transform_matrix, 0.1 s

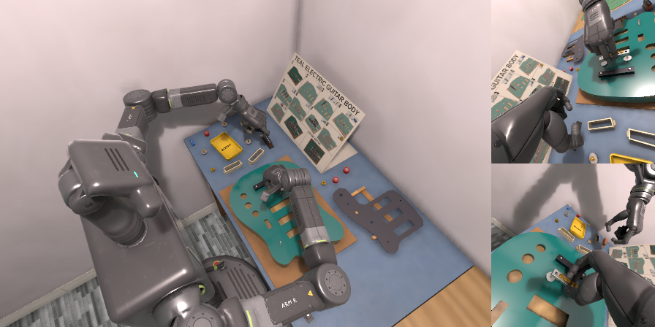R 403 119 915, 1 -1 -100, -2 100 -1, 10, tips 16 33 124, 23 58 125, 6 57 125, -10 42 56, -22 42 51. L 466 333 957, 0 0 -100, -60 80 0, 16, tips 17 -25 106, 17 -69 108, 6 -43 74, -10 -40 66, -21 -39 59. Base. Camera 126 -319 1890, 21 50 -84, 86 -51 -9
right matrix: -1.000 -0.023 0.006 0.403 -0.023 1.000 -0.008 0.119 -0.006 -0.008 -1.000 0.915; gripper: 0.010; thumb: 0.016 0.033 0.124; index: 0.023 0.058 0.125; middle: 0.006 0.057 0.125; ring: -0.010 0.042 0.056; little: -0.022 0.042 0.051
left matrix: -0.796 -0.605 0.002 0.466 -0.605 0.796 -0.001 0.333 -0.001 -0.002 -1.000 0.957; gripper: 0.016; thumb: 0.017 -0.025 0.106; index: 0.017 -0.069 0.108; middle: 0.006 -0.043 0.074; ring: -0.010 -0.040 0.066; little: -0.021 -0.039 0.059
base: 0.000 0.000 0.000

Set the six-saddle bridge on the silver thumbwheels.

right matrix: -1.000 -0.025 0.006 0.404 -0.025 1.000 -0.008 0.120 -0.006 -0.008 -1.000 0.912; gripper: 0.000; thumb: 0.016 0.044 0.121; index: 0.023 0.053 0.123; middle: 0.006 0.052 0.123; ring: -0.011 0.042 0.057; little: -0.021 0.041 0.051
left matrix: -0.796 -0.605 0.002 0.466 -0.605 0.796 0.000 0.333 -0.001 -0.001 -1.000 0.957; index: 0.018 -0.069 0.107; ring: -0.010 -0.041 0.065
